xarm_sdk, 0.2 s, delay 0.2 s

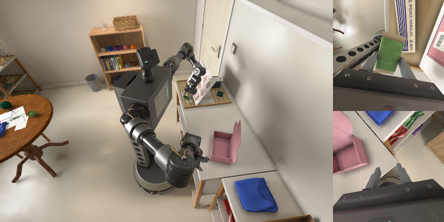R 466 -213 164, 43 9 -90, 0 -99 -11, 44. L 171 449 88, -31 -25 -92, 90 24 -37, 58. Base. Camera 476 -693 1127, -29 63 -72, 93 37 -5
right.set_servo_cartesian([465.9, -212.9, 163.6, -173.3, -25.1, -2.9])
right.set_gripper_position(343)
left.set_servo_cartesian([170.7, 449.4, 88.2, -158.1, 8.8, 108.5])
left.set_gripper_position(452)
base.move(0.0, 0.0, 0.0)

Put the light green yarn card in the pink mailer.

right.set_servo_cartesian([466.2, -213.0, 163.4, -173.3, -25.0, -2.9])
left.set_servo_cartesian([242.0, 349.7, 95.4, -154.6, 11.6, 94.7])
left.set_gripper_position(351)
base.move(0.1, 0.0, 0.0)
